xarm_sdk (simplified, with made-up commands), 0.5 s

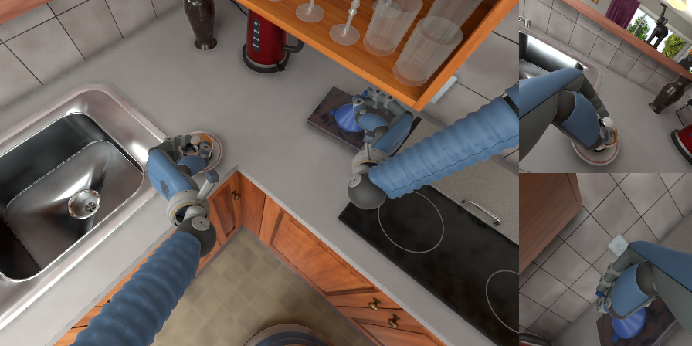R 602 -715 129, 86 -44 -26, -46 -89 0, 11, tips 27 54 199, 42 90 201, 11 92 199, -19 69 90. L 836 -269 75, 42 -75 -50, -87 -49 0, 13, tips 27 -48 198, 28 -100 200, 11 -72 101, -19 -69 90. Camera 431 -120 726, 30 -31 -90, -67 -74 4
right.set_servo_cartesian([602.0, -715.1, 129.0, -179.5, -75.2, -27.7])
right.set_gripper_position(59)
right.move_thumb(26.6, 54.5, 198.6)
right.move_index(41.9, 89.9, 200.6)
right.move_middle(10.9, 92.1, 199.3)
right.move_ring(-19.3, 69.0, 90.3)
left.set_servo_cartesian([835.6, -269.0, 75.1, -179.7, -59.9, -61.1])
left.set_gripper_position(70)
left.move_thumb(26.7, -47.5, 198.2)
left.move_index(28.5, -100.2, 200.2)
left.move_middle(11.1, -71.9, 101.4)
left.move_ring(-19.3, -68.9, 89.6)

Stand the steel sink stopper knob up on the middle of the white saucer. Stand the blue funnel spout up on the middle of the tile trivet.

right.set_servo_cartesian([590.0, -708.5, 132.1, -179.6, -75.2, -27.6])
right.set_gripper_position(176)
right.move_thumb(26.3, 42.3, 197.7)
right.move_index(42.0, 106.9, 199.6)
right.move_middle(10.9, 106.3, 199.2)
right.move_ring(-18.3, 66.0, 97.3)
left.set_servo_cartesian([830.1, -259.6, 81.2, -179.8, -59.9, -61.0])
left.set_gripper_position(150)
left.move_thumb(26.6, -34.4, 198.2)
left.move_index(26.3, -114.4, 200.3)
left.move_middle(11.1, -68.9, 107.5)
left.move_ring(-18.3, -65.9, 96.6)
